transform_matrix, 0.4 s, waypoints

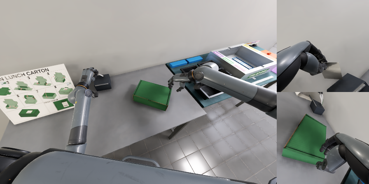R 583 -168 934, 1 0 -100, 48 88 0, 32, tips 17 23 123, 26 71 125, 6 71 124, -15 71 121. L 610 379 971, 82 3 -57, -57 -3 -82, 0, tips 17 -44 122, 24 -54 124, 6 -53 124, -13 -50 120. Base. Head 8 52. Camera 124 11 1445, 61 9 -79, 14 -99 0
right matrix: -0.878 0.478 0.009 0.583 0.478 0.878 0.000 -0.168 -0.008 0.004 -1.000 0.934; gripper: 0.032; thumb: 0.017 0.023 0.123; index: 0.026 0.071 0.125; middle: 0.006 0.071 0.124; ring: -0.015 0.071 0.121
left matrix: 0.040 -0.571 0.820 0.610 -0.999 -0.027 0.030 0.379 0.005 -0.821 -0.571 0.971; gripper: 0.000; thumb: 0.017 -0.044 0.122; index: 0.024 -0.054 0.124; middle: 0.006 -0.053 0.124; ring: -0.013 -0.050 0.120
base: 0.000 0.000 0.000
head: 0.141 0.909

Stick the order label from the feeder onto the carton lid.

right matrix: -0.878 0.478 0.009 0.582 0.478 0.878 0.000 -0.168 -0.008 0.004 -1.000 0.934
left matrix: -0.159 -0.272 0.949 0.592 -0.967 -0.153 -0.206 0.252 0.201 -0.950 -0.238 0.981; thumb: 0.018 -0.050 0.120; index: 0.023 -0.049 0.122; middle: 0.006 -0.051 0.123; ring: -0.013 -0.049 0.120
